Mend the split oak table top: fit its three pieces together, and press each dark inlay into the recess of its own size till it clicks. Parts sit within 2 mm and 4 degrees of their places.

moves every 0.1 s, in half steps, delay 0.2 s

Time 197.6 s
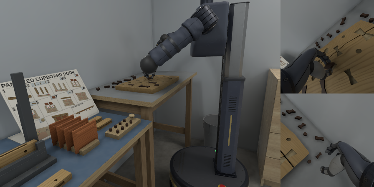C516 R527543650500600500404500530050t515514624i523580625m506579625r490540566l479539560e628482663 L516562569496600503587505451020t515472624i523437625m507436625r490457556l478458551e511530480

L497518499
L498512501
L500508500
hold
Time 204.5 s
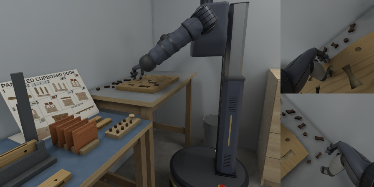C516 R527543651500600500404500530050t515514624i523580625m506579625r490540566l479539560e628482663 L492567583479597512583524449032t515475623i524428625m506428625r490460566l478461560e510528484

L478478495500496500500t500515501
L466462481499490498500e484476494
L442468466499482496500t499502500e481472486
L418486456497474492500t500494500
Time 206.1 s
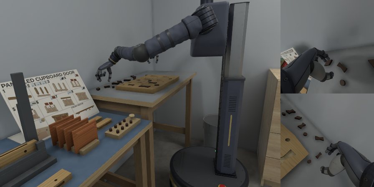C516 R527543650500600500404500530050t515514624i523580625m506579625r490540566l479539560e628482663 L433561552493600500599507508044t515483625i524424625m506424625r490460566l478461560e502514484

L489516495
L499504498
hold
Ll501500500
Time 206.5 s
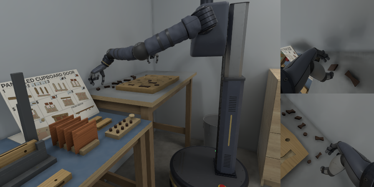C516 R527543650500600500404500530050t515514624i523580625m506579625r490540566l479539560e628482663 L425565547495600499598505518044t515483625i524424625m506424625r490460566l478461560e502513488

L500504500t500496500i500504500m500504500
L500518500t500488500i500512500m500511500
L503532501t500488500m500511500
L503534501500502500500t500496499i499502500m500501500l500500499
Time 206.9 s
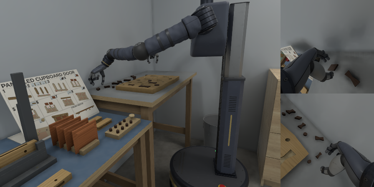C516 R527543650500600500404500530050t515514624i523580625m506579625r490540566l479539560e628482663 L425565547495600499598505518042t515482625i524425625m506425625r490460566l479461560e502513488

L500528500t500498500i500503500m500502500
L500516500t500498500i500502500
Lt500492498i500505499m500505499r500499498l500500499
L500500500t500499500i500501500m500501500r500499500l500500501
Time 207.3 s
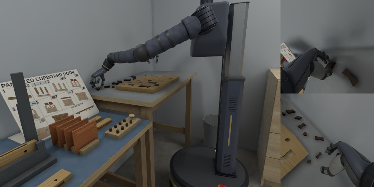C516 R527543650500600500404500530050t515514624i523580625m506579625r490540566l479539560e628482663 L425572547495600499598505517025t515472624i524433625m506432625r490460566l479461559e504515490

Lt500495499i499503499m500502499l500500499
Lt501490497i499505498m500505498r500500497l500500498
Lt501487496i499506498m500506498r500500497l501500497
Lr500500497l501499497
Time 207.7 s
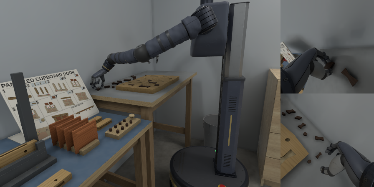C516 R527543650500600500404500530050t515514624i523580625m506579625r490540566l479539560e628482663 L425572547495600499598505517022t515471624i524436625m506434625r490459565l479461559e504516490

Lm500506498r500500497
L500496500m500507497l500499498
L500478500r500500497l500500498e493486493
L506458501
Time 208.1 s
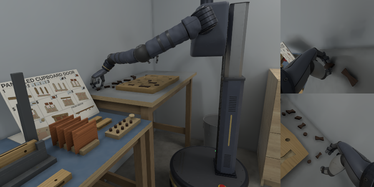C516 R527543650500600500404500530050t515514624i523580625m506579625r490540566l479539560e628482663 L425572547495600499598505517018t516469623i524438624m506434625r490459562l479460556e504515490

L532448508500508500500r500499497l500499498
L564450518500518500500
L584468522500524500500
L591486526499526498500r499499498l500499498
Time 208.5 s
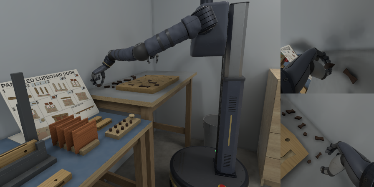C516 R527543651500600500404500530050t515514624i523580625m506579625r490540566l479539560e628482663 L428565548495600499599505514017t516469624i524438624m506434625r490459558l479460553e502513486

L598498529499526498500e505516468
L599500531501528497500e506514472
L598502529501528497500e507516478
L597502527500526500500e507514486
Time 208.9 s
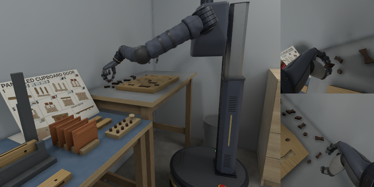C516 R527543650500600500404500530050t515514624i523580625m506579625r490540566l479539560e628482663 L447560554494600500600506496017t516469624i524438624m506434625r490458556l478458551e503517476

L597502527500526500500
L592502528499526498500
L566506521499520498500
L539512513501512497500
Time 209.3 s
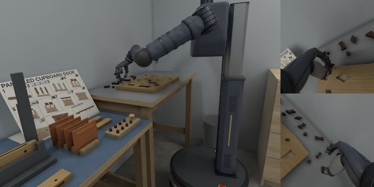C516 R527543650500600500404500530050t515514624i523580625m506579625r490540566l479539560e628482663 L469560560494600501597506476017t516469624i524438624m506434625r490458556l478458551e505520473

L518510505
L506502501500502500500
hold
Lt499491498i500503500r500499500
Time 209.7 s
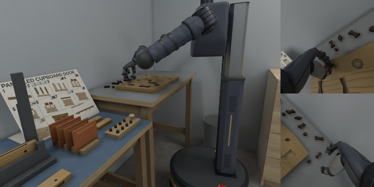C516 R527543650500600500404500530050t515514624i523580625m506579625r490540566l479539560e628482663 L479562563496600502594505466017t516469624i524438624m506434625r490458556l478458551e506523473

L499502498
L499510498500496500500
L500518500500494500500
L500518500
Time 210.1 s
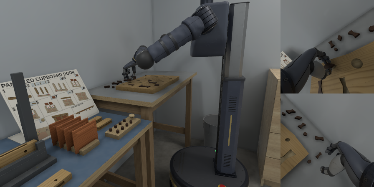C516 R527543650500600500404500530050t515514624i523580625m506579625r490540566l479539560e628482663 L479562563495600501594505465018t515469624i524438625m506435625r490457556l478458551e506523473

L500512500
L502506499
L502504499i499501500
Lt500491498
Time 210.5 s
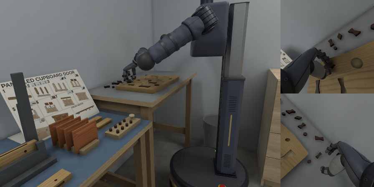C516 R527543650500600500404500530050t515514624i523580625m506579625r490540566l479539560e628482663 L479565563495600501595505468018t515469624i524439625m506435625r490457556l478458551e507524473

L499502498t501492498
Lm500505498
Lt500494498i500501499m500504499
Lt500495499m500503499
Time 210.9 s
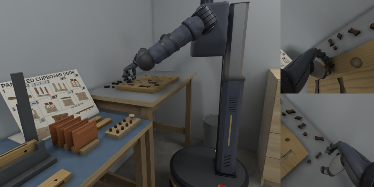C516 R527543650500600500404500530050t515514624i523580625m506579625r490540566l479539560e628482663 L479566563495600501595505468018t515469624i523438625m506435625r490457556l478458551e507525473

L500500500t500498500i500501500m500501500
Lt500501500i500499501m500499500
L500498500t500502500i500498501m500498500
L500494500t500504500i500497500m500497500
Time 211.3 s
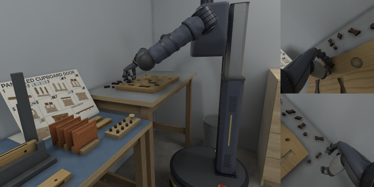C516 R527543650500600500404500530050t515514624i523580625m506579625r490540566l479539560e628482663 L479566563495600501595505468019t515469624i524438625m506434625r490457556l478458551e507525473

L496482501501500502500t500505500i500496500m500496500
L493472500502500503500t500506500i500492500m500496500r500502504l500502504
L494478499t500505500m500498500r500501504l500501503
Lr500502507l501502505
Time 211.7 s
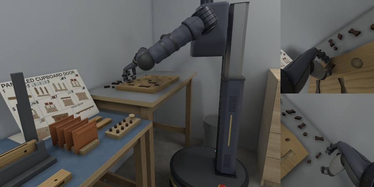C516 R527543650500600500404500530050t515514624i523580625m506579625r490540566l479539560e628482663 L479564563495600502595505468026t515473624i524434626m506430625r490457556l478458551e507524473

Ll501501503
Lr500500503
L496500501r500500502l500500502
L478500503501500504500r500500502e496492501
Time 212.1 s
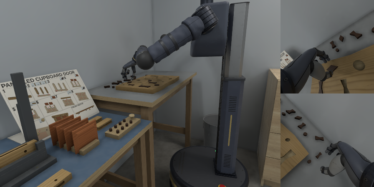C516 R527543650500600500404500530050t515514624i523580625m506579625r490540566l479539560e628482663 L478561563494600502594507468035t515478624i524428626m507428625r490460563l479461556e507523473

L462502504503500508500r500500502l500500502e494490499
L471512503
L488524500r500500501l501500501
L500528500l501500501
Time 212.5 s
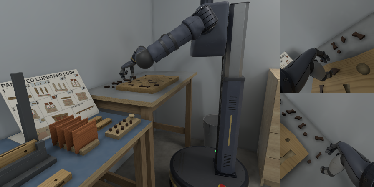C516 R527543650500600500404500530050t515514624i523580625m506579625r490540566l479539560e628482663 L473562564491600503594509468035t515478624i524428626m507428625r490460565l478461558e506522473

L503526498
L502528496
Lt501502501
hold
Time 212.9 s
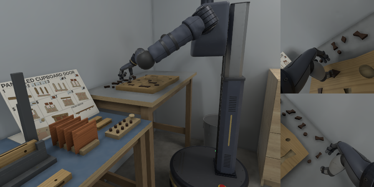C516 R528543650500600500404500530050t515514624i523580625m506579625r490540566l479539560e628482663 L472564564490599504594511468034t514477623i524428626m507428625r490459566l479461559e507523473

Lt501503501
L499522498t501501501i500502499m500502500
L499504498t501499501i500504499r500500499
L493484497498502501500t501495500i500506499m500504499r500500497l500500498
